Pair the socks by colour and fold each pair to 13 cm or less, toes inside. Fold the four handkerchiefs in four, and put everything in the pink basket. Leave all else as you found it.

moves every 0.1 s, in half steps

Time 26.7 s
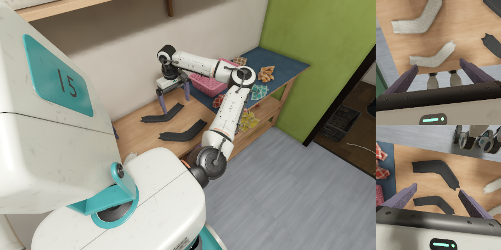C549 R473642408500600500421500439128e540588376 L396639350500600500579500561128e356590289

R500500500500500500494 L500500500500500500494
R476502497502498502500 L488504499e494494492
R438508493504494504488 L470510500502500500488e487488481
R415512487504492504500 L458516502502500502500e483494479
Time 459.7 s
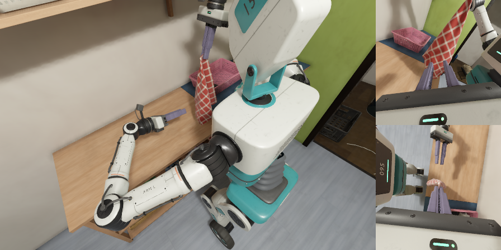C549 R510587422476595481439500579002e584567454 L482642399575523562563447444030e437626281

L504520502527508521500
L504518502527508521500
L504516502529508522500
L502516502529508522500e502508500
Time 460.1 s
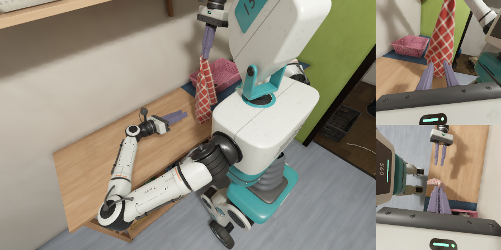C549 R510587422476595481439500579002e584567454 L483646399575522562566472430030e437630282

L502514502527508521500
L502512500527508521500
L504512500525506519500
L502506500515504511500
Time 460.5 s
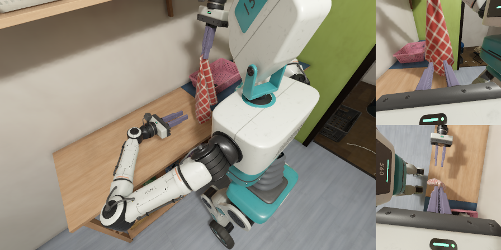C549 R510587422476595481439500579002e584567454 L483649399575521563565497424030e438632282

hold
hold
hold
hold
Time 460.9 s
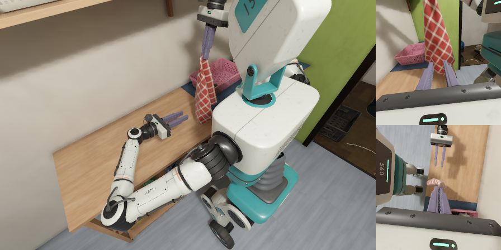C549 R510587422476595481439500579002e584567454 L483649399575520562564500423030e438632282

hold
hold
hold
hold
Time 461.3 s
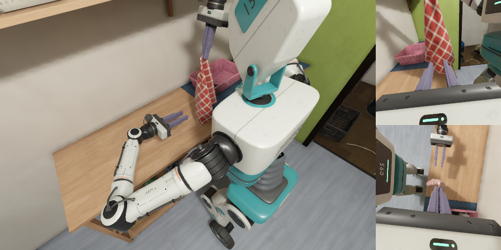C549 R510587422476595481439500579002e584567454 L483649399575520562564500423030e438632282

hold
hold
hold
hold
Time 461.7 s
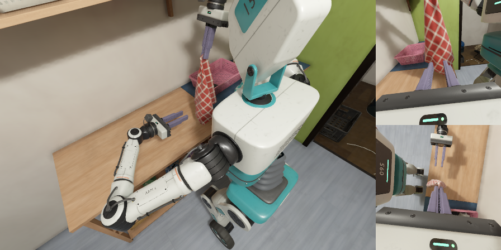C549 R510587422476595481439500579002e584567454 L483649399575520562564500423030e438632282

hold
R500502496500514496500 L502502500500498502500
R502504492500530494500 L502504500500496502500
R503504490500536494500 L502504498500496500500
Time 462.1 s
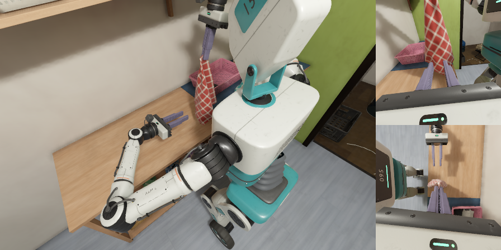C549 R510588421476596484448501586002e584566453 L483649399574521563565500424030e438632282

R502504494500536494500 L502504500
R500504494498536492500e505478484 L504504500500496500500
R500504494498536492500 L504504498
R500502492500536492500 L502504498500496500500
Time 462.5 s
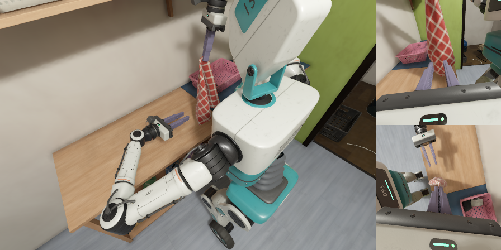C549 R510589419478597491477504597002e585562450 L484650399572521566567500426030e439631280

R500504492500536494500 L502504500500496500500
R500504494500536494500 L504502500500496500500
R502502496500536492500 L504502500
R502502496498536492500 L502504500500496500500
